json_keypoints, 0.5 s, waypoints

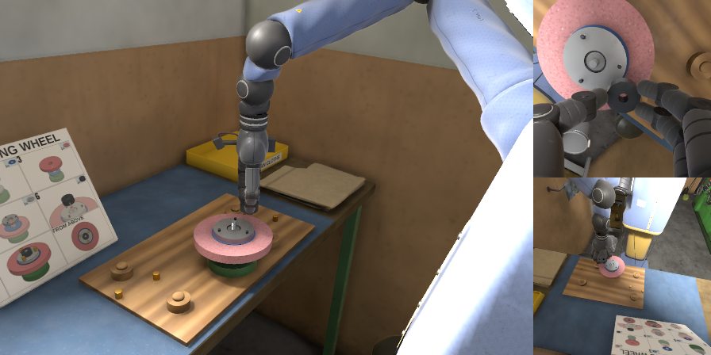R 635 -173 161, 1 -2 -100, 70 -71 2, 34, tips 0 -29 176, 15 27 178, -15 27 177. Base. Camera 55 511 632, 56 -71 -42, -76 -64 7
{"arm": {"points": [634.3, -169.9, 280.6, 616.5, -153.5, 160.0, 654.2, -191.7, 161.2], "thumb": [0.0, -28.9, 175.8], "index": [15.2, 27.1, 177.5], "middle": [-15.2, 27.3, 177.4]}, "base": [0.0, 0.0, 0.000]}

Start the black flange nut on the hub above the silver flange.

{"arm": {"points": [635.2, -119.3, 277.0, 619.1, -111.5, 156.8, 653.0, -130.1, 157.2], "thumb": [0.0, -19.7, 173.4], "index": [15.2, 19.7, 175.7], "middle": [-15.2, 19.1, 175.3]}}
